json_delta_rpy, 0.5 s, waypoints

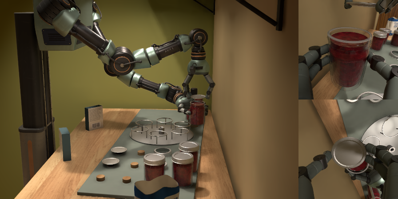R 620 -120 233, 3 0 -100, -95 31 -3, 59, tips 0 -38 146, 12 38 147, -12 38 147. L 617 -61 147, 43 -89 -12, -90 -44 0, 61, tips 0 40 145, 12 -38 147, -12 -39 146. Base. Camera 541 -1708 587, -8 97 -23, 100 8 -1

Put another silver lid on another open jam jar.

{"right": {"position": {"x": 13.4, "y": 28.0, "z": -1.2}, "rotation": {"roll": 0.1, "pitch": 1.6, "yaw": 15.1}, "grip": 0.35, "thumb": {"thumb_x": 0.0, "thumb_y": 3.4, "thumb_z": -0.2}, "index": {"index_x": 0.0, "index_y": -2.2, "index_z": -0.3}, "middle": {"middle_x": 0.0, "middle_y": -1.9, "middle_z": -0.2}}, "left": {"position": {"x": 14.6, "y": -33.2, "z": 6.2}, "rotation": {"roll": 0.1, "pitch": 0.1, "yaw": -1.6}, "grip": 0.37, "thumb": {"thumb_x": 0.0, "thumb_y": -37.3, "thumb_z": -11.7}, "index": {"index_x": 0.0, "index_y": 30.1, "index_z": -8.0}, "middle": {"middle_x": 0.0, "middle_y": 30.1, "middle_z": -7.0}}, "base": {"forward": -0.4, "left": 0.5, "turn_left": 0.0}}
